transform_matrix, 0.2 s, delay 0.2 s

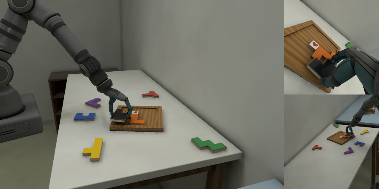R 448 -209 832, -1 0 -100, 74 -67 -1, 50, tips 13 7 104, 18 70 105, 3 70 105. Base. Camera 134 -873 1188, 50 79 -35, 85 -53 0
matrix: 0.674 0.738 -0.012 0.448 0.738 -0.674 0.002 -0.209 -0.006 -0.011 -1.000 0.832; gripper: 0.050; thumb: 0.013 0.007 0.104; index: 0.018 0.070 0.105; middle: 0.003 0.070 0.105
base: 0.000 0.000 0.000

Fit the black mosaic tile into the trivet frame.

matrix: 0.572 0.820 -0.004 0.464 0.820 -0.572 -0.001 -0.211 -0.003 -0.002 -1.000 0.829; gripper: 0.036; thumb: 0.014 0.023 0.103; index: 0.018 0.060 0.104; middle: 0.003 0.063 0.104
